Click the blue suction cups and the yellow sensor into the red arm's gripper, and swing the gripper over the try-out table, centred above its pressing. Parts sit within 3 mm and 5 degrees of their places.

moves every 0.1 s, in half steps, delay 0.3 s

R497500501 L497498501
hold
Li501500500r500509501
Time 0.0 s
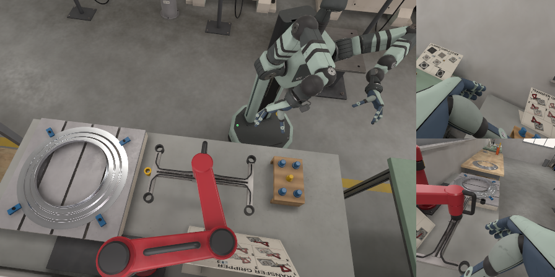C563 R562696361491582444409516538081t513490603i518589604m503590605r489590602e595656447 L673717394423530443444511582081t513510603i518411604m503411605r489410602e745694490

Lm501500500r500536496
Li502500500m502500500r502554473
Lr502546457
Lr502523461
Lr501505479
hold
Lr500500496
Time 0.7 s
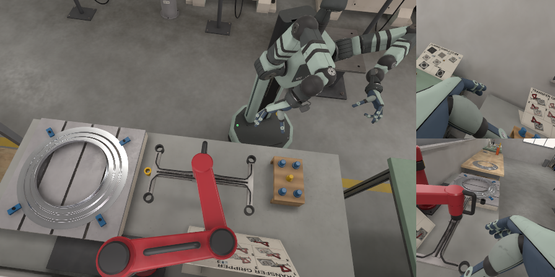C563 R562696361491582444409516538081t513490603i518589604m503590605r489590602e595656447 L673717394423530443444511582081t513510603i520411604m505411605r491467565e745694490

R497494503 L499494502r500499496
R497480503e501482498 L499480502e500482500
R499462502e501464496 L497462503e501464498
R499452502e503456497 L497450503e499454497
R497450503e503458497 L497450503e498454499
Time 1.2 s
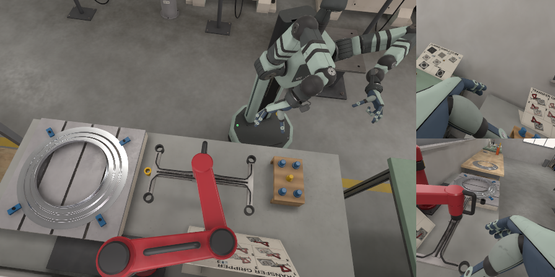C563 R562694361491582444409516538081t513490603i518589604m503590605r489590602e595655447 L673716394423530443444511582081t513511603i520411604m505411605r492466556e745693490

R497454501e501460496 L497452501e498456499
R497466501e499460497 L497464501e501462496
R497482501e497470497 L497482501e502478494
hold
hold
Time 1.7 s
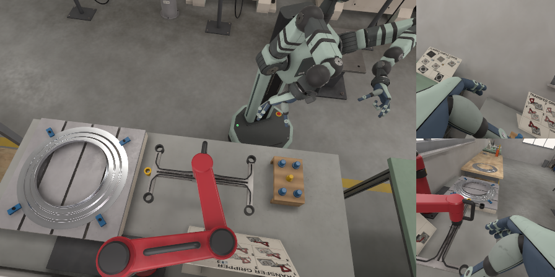C563 R562682361491582444409516538081t513490603i518589604m503590605r489590602e595643447 L673703394423530443444511582081t513511603i520411604m505411605r492466555e745681490

hold
L499496502
hold
B500497498
B499491495
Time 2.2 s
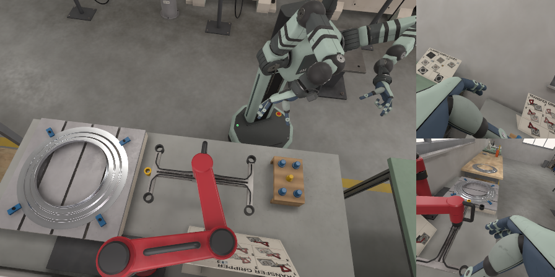C563 R562682361491582444409516538081t513490603i518589604m503590605r489590602e595641447 L673703394423530443444511582081t513511603i520411604m505411605r492466555e745680490

B498483492
B497476488
B496468483
B495462479
B495455477
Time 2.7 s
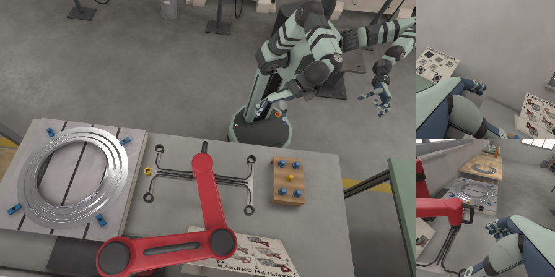C563 R556681362490582444409516539081t513490603i518589604m503590605r489590602e587641446 L667703393422530445445511583081t513511603i520411604m505411605r492466555e738679485

B494450474
B493445471
B492441469
B491437467
B491433465
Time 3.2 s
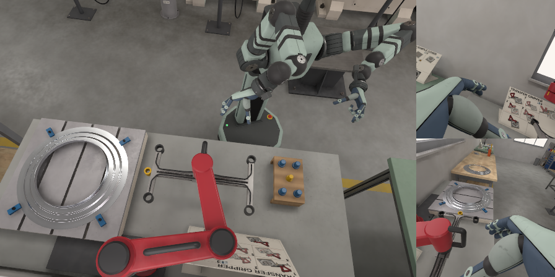C563 R521681363485582445413516547081t513490603i518589604m503590605r489590602e557641445 L634703385418530452453511587081t513511603i520411604m505411605r492466555e712680471

R497500503 B491431464
B490430463
B490430463
B491431464
B491432464
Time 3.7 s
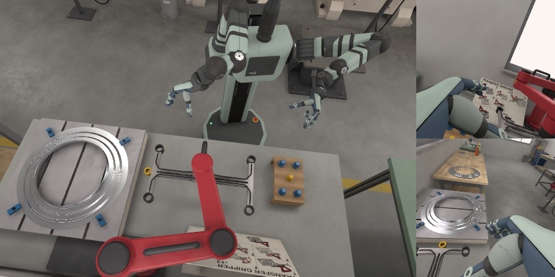C563 R468682372478582447420516558081t513490603i518589604m503590605r489590602e515641449 L584703379412530463464511593081t513511603i520411604m505411605r492466555e671680454

B491433465
B491436466
B492440468
B493444471
B493449474
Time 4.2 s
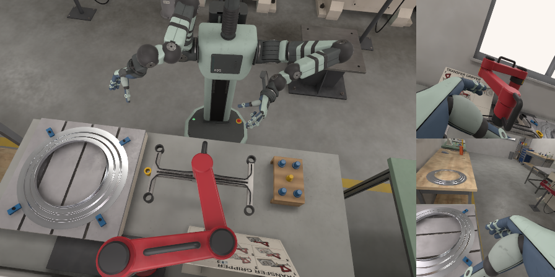C563 R416682389471582451429516568081t513490603i518589604m503590605r489590602e473641458 L531703379408530475477511597081t513511603i520411604m505411605r492466555e629680442

B494455476
B495462479
B496468483
B497475487
B498482491
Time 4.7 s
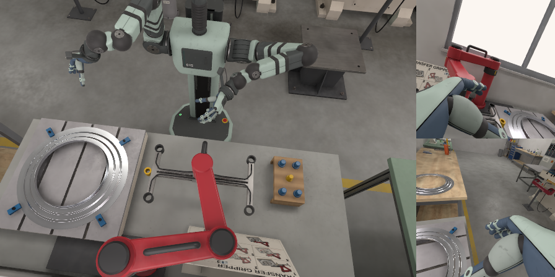C563 R375682407466582454437516576081t513490603i518589604m503590605r489590602e444641468 L488703386406531485488511599081t513511603i520411604m505411605r492466555e597680437

B499490495
hold
hold
L521504492502496501500t500499500i500504501m500501500
L537508482502492501500t500496501i500507501m500504500
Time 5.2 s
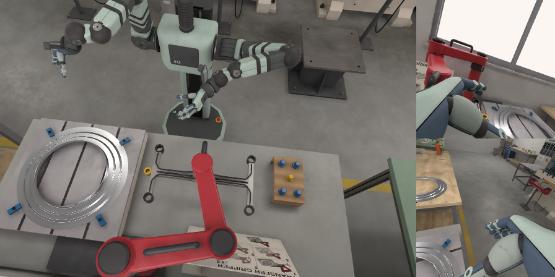C563 R364682413465582455439516577081t513490603i518589604m503590605r489590602e435641472 L476703388406531488491511599081t513511603i520411604m505411605r492466555e587680436

L557512472502486501500t500493501i500510501m500508500
L577518463503482503500t500490501i500510500m500510500
L588522459503480503500t500489501i500510500m500511500
L590524459506478502500t500489500i500504500m500511500
L592526460506478500500t500491500i500505500m500505500
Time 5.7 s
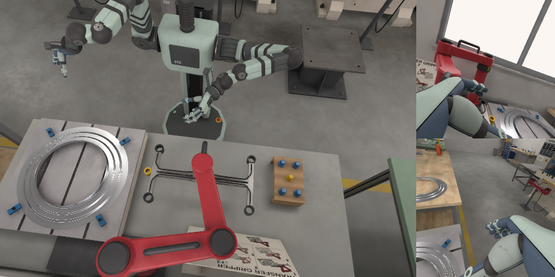C563 R365682413465582455439516577081t513490603i518589604m503590605r489590602e435641472 L487705382406530481483510598075t513506604i520420606m505416605r492466555e594689441

L591528464504480499500t500496500i500504500m500505500
L590530467504480499500t500499500i500499500m500501500
L591532470504480499500t500491500i500503500m500506500r500500499
L592534472504480499500t499500500i500501500m500501500r500500501
L594536475507480498500t500497500m500502500r500500501
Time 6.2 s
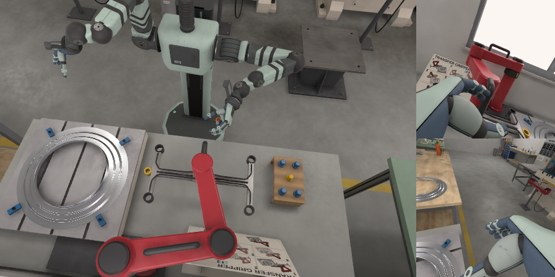C563 R365681413465582455439516577081t513490603i518589604m503590605r489590602e435641472 L515713369412530463463504593052t513493605i520429605m505428605r492466555e603707453

L593536479507480498500t500502500i500501500r500500501
L591536483505480497500
L594538488506480495500
L595538490506480495500
L594540494506480495500
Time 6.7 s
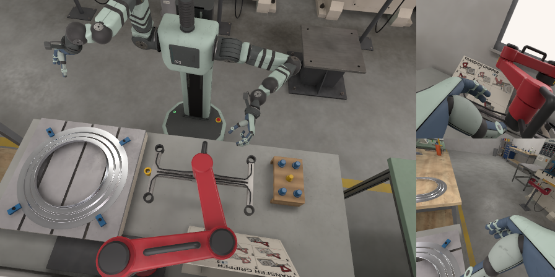C563 R365681413465582455439516577081t513490603i518589604m503590605r489590602e435641472 L538722362419533451448501585047t513490605i520430605m505430605r492466556e605723463

L593540498506480495500
L594540500506482495500
L593538504506482495500
L594538508508480494500
L593538510508480494500
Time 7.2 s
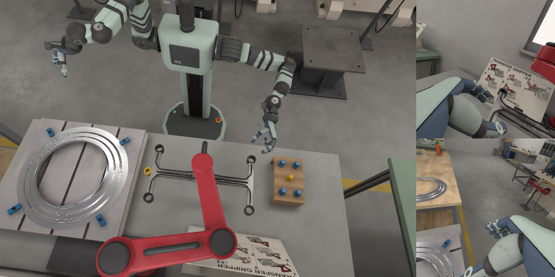C563 R365681413465582455439516577081t513490603i518589604m503590605r489590602e435641471 L564734359431538439433499575048t513491605i520431605m505430605r492466556e603733472

L594538515506482494500
L593538519506482494500
L593536523506482494500
L593534525509482492500
L593536525509482492500e496508513
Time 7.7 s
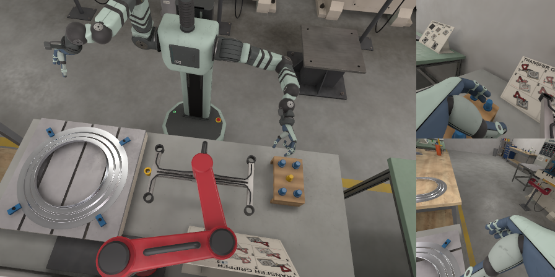C563 R365681413465582455439516577081t513490603i518589604m503590605r489590602e435641471 L591745361444546431422498562048t513491605i520431605m505430605r492466556e602736479

L589540524506482494500
L571552514506486494500
L551564505506488495500
L525556495
L504540493501496498500
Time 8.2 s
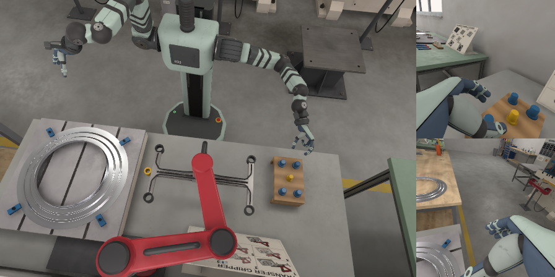C563 R365681413465582455439516577081t513490603i518589604m503590605r489590602e434641471 L617756366459554426413499548048t513491605i520431605m505430605r492466556e601738482

L497520495
hold
hold
hold
hold
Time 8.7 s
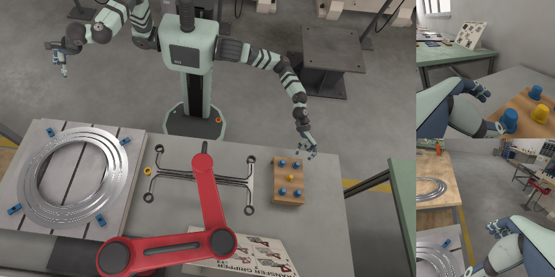C563 R365681413465582455439516577081t513490603i518589604m503590605r489590602e434641471 L622768365463556426410500544048t513491605i520431605m505430605r492466556e601739481

hold
L497496503
L494496505
L494496505
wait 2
L490514486m500501500
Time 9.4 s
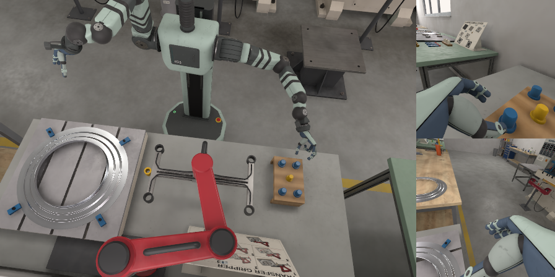C563 R365681413465582455439516577081t513490603i518589604m503590605r489590602e434641471 L621767365463556426410500544048t513491605i520431605m505430605r492466556e601739481

L479528468t500496500i500504500m500505500
L474532463e499508464
L477528468i500505500m500505500
L486516483t500496500i500505500m500505500
Lt500496500i500505500m500505500
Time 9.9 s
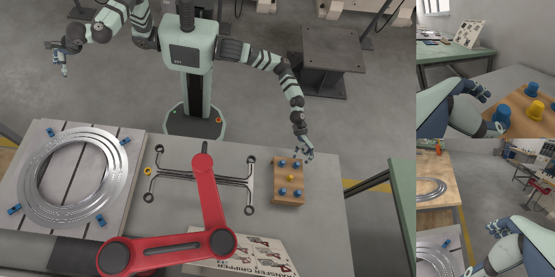C563 R365682413465582455439516577081t513490603i518589604m503590605r489590602e435641471 L617773358463556426410500544041t513488605i520434606m505435605r492466556e601740476

L497498503t500496500i500505500m500505500
Lt500495500i500506500m500505500
Lt500495500i500506500m500505500
L499496502t500495500i500506500m500505500
Lt500494500i500506500m500503500
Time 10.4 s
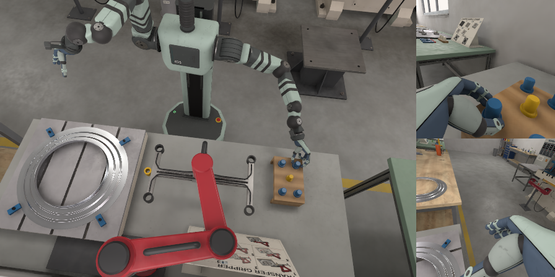C563 R365681413465582455439516577081t513490603i518589604m503590605r489590602e435641471 L616775357463556426410500544030t513483605i520440606m505441605r492466556e601740474

L499496504500502500500t500499500i500506500m500500499
Lt500496499i500502499m500502499r500500499
L497496501t501491497i499504498m500504498r500500498
L497492501t501489497r500500497
L499486502t501492498m500503499
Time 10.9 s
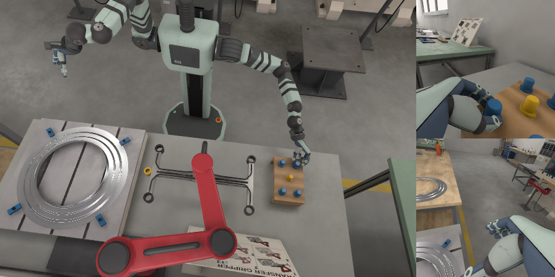C563 R365681413465582455439516577081t513490603i518589604m503590605r489590602e435641471 L616775357463556426411500545023t513481605i520446606m505444605r492466556e601740474

L499478504t501492498r500500498
L499470504r500500498
L499464502r500500498
L497458501t501491498i500506499m500504499r500500498
L497446501t501490498m500505499r500500498
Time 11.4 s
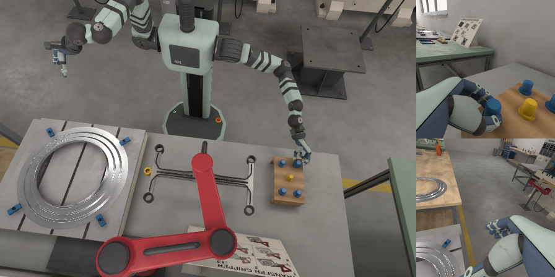C563 R365681413465582455439516577081t513490603i518589604m503590605r489590602e435641471 L616770357463556426411500545021t513479604i520445605m505445605r492466552e601739474

L499432502t501489497i499507498r500500498
L497424503m500505498r500499498e504486493
L491422503r500499498e503488490
L474422504
L450424507500504500500
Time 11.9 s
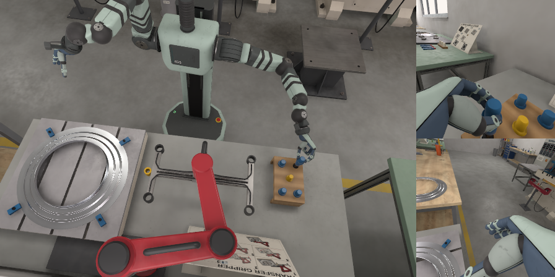C563 R365681413465582455439516577081t513490603i518589604m503590605r489590602e435641471 L616756357463556426411500545021t512479604i520446605m505446605r492466549e603735474

L428430509500506500500t502488498r500499499
L415436509500506500500
L408440511500506500500
L408442511500506500500
L406448512500506500500
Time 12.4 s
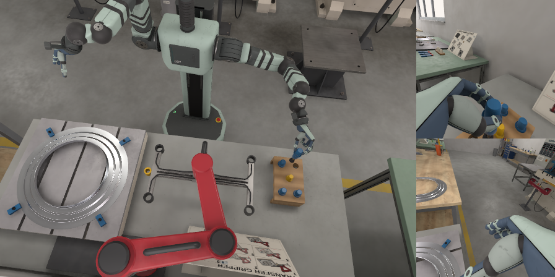C563 R365681413465582455439516577081t513490603i518589604m503590605r489590602e434641472 L599736359460556427412500548020t513479605i520446605m505446605r492464547e604730471

L402456513500508500500
L397466514500508500500
L395476513499510502500
L393486513499510502500
L393492515500510500500
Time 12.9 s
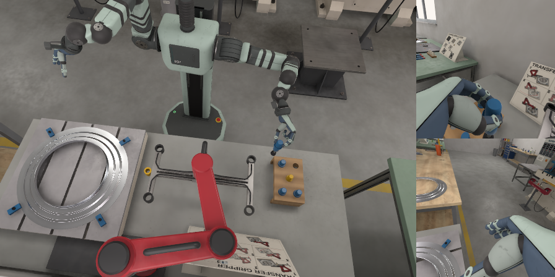C563 R365681413465582455439516577081t513490603i518589604m503590605r489590602e434641471 L576725362456556430415501553020t513479605i520446605m505446605r492464547e605719463

L393496515500510500500
L393496515500510500500
L391496514500510500500
L391496514502510501500e439392433
L391494514501510503500e419378443
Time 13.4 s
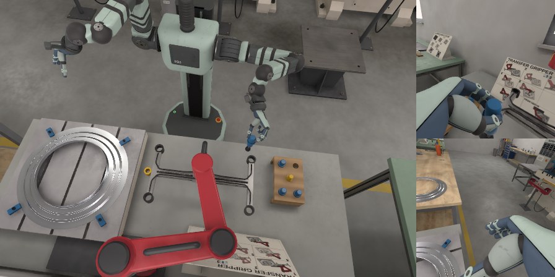C563 R365681413465582455439516577081t513490603i518589604m503590605r489590602e435641472 L547723365450556434420501561020t513479605i520446605m505446605r492464547e601700449

L392490517499510502500e399372456
L392488517500510500500e385388460
L393486515500510500500e375404469
L391488512500510500500
L392488510500510500500
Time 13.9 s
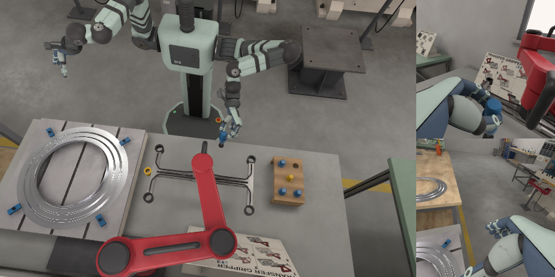C563 R365681413465582455439516577081t513490603i518589604m503590605r489590602e435641472 L515722369444556439427500568020t513479605i520446605m505446605r492464547e578669434

L395490501500510500500
L398490485500510500500
L403490468500508500500
L410492453500508500500
L416492440499508502500
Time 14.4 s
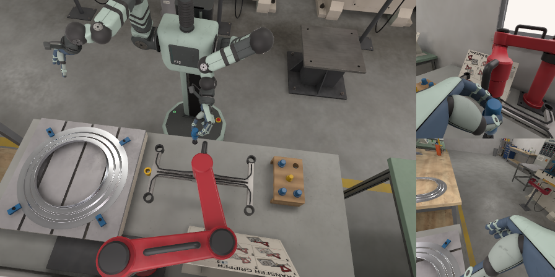C563 R365682413465582455439516577081t513490603i518589604m503590605r489590602e435641472 L489720368439556444432500574020t513479605i520446605m505446605r492464547e548656428

L425494431499508502500e457532463
L432494424498508499500e459536462
L440494418498508499500
L448496410499506502500
L458496407499506502500
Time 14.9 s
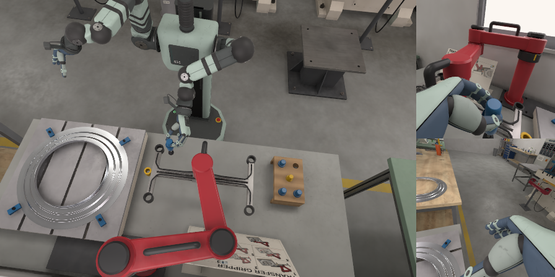C563 R365682413465582455439516577081t513490603i518589604m503590605r489590602e435641472 L466719351435556449438500578020t513479605i519446605m505446605r492464547e533662420

L465496403498506499500
L470496403498506499500
L472498403498506499500
L474498410
L482498431497504501500
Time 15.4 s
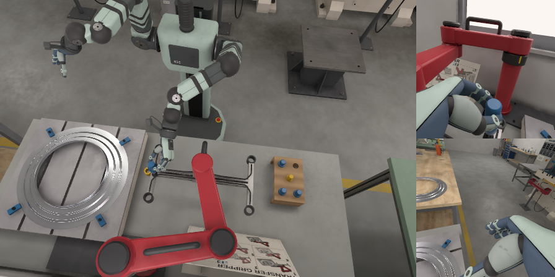C563 R365682413465582455439516577081t513490603i518589604m503590605r489590602e435641472 L453719326432556453442500582020t513479605i519446605m505446605r492464547e521673412

L491496455
L500496479
hold
hold
hold
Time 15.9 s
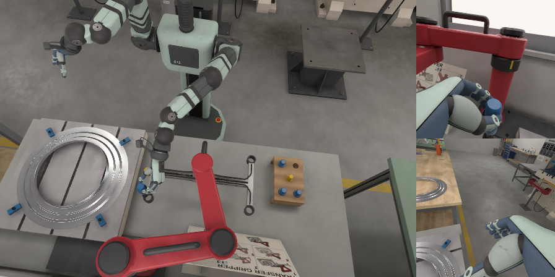C563 R364682413465582455439516577081t513490603i518589604m503590605r489590602e435641472 L447719310431556454445500584020t513479605i519446605m505446605r492464547e507686410

hold
hold
L505498504
L507498504
L506498506
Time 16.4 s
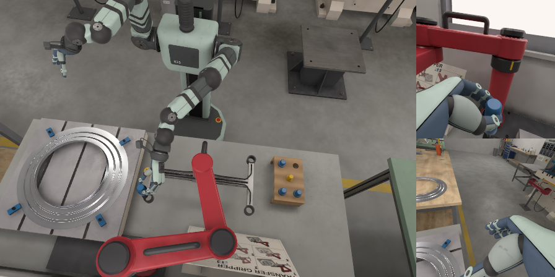C563 R364682413465582455439516577081t513490603i518589604m503590605r489590602e435641472 L447719309431556454445500583020t513479605i519446605m505446605r492464547e507687410

hold
hold
hold
L499516504503500497500
L495532503506500494500t501488497i500505499r500499499
L495538503506500494500
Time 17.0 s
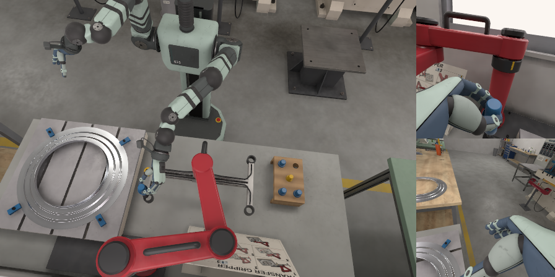C563 R365682413465582455439516577081t513490603i518589604m503590605r489590602e435641472 L448719310431556454445500583020t513479605i519446605m505446605r492464547e508686410

L499536504503500497500
L501532504503500499500
L505524504
L503518503
L503514503
